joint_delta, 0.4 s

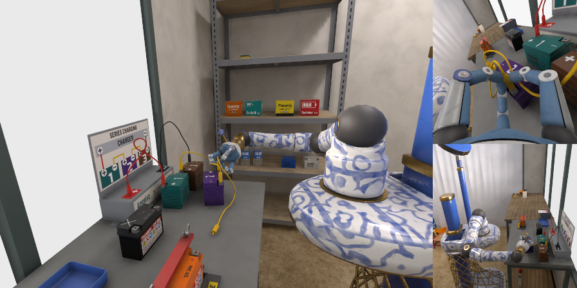R joints 105 112 91 94 148 -77 -120, 430 -188 114, 43 89 -17, 47 -37 -80, 7, tips 0 -11 130, 11 9 132, -8 -2 129. Torso joints 518. Base. Camera 392 566 393, 5 -97 -26, -100 -4 -4

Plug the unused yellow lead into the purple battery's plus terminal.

R501489501506484499491493t500508495i486489489m512499492 B500500500
